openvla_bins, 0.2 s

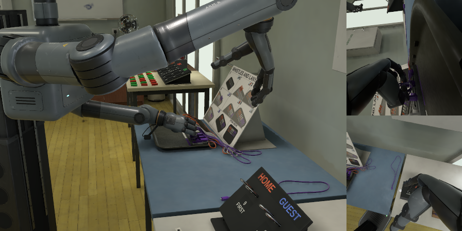R 147 -83 838, -56 61 56, 80 57 18, 96, tips 17 -13 122, 29 106 123, 6 107 125, -18 107 121. L 88 72 1487, 78 33 53, -56 1 83, 0, tips 17 -34 108, 25 -55 109, 6 -44 68, -13 -41 61. Base. Camera 558, -1 -95 -30

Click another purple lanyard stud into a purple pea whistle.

128 128 128 128 128 128 255 128 128 128 128 128 128 128 128 128 128 128 128 128 130 129 128 128 128 0 128 128 128 128 128 128 128 128 128 128 128 128 128 128 128
